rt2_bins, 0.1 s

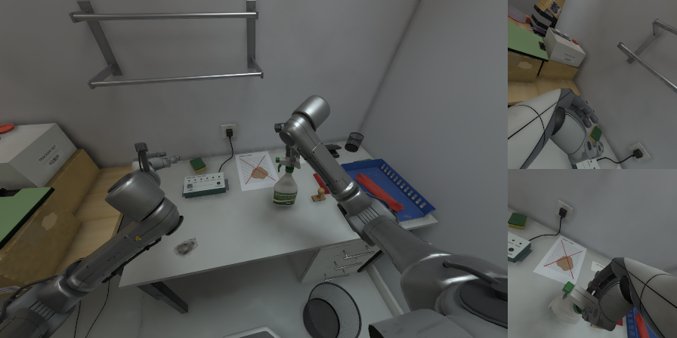R 641 -261 1009, -17 4 -98, 95 -24 -18, 19, tips 15 30 134, 25 65 135, 6 65 135, -11 65 131. L 633 153 1093, 78 -51 -37, -46 -86 21, 34, tips 14 -25 134, 25 -75 135, 6 -76 135, -11 -77 131. Base. Head -11 43. Camera 148 -17 1465, 71 -14 -69, -20 -98 0

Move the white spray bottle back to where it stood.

0 127 128 129 128 128 128 245 128 128 128 128 128 128 128 128 128 128 128 128 127 128 129 128 128 128 171 128 128 128 128 128 128 128 128 128 128 128 128 109 128 128 128 128
